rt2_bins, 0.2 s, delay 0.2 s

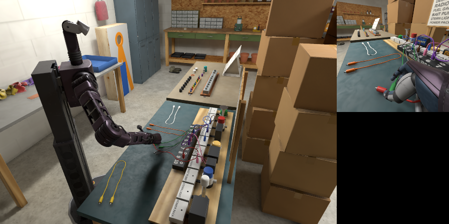R 395 -193 48, -3 63 -78, 100 5 0, 17, tips 13 18 104, 13 59 105, 5 36 63, -8 34 55, -18 33 50. Base. Camera 136 -1191 838, 29 82 -50, 94 -35 -2

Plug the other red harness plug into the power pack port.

0 127 134 118 121 127 126 221 128 132 127 128 123 128 128 128 128 128 128 128 128 128 128 128 128 128
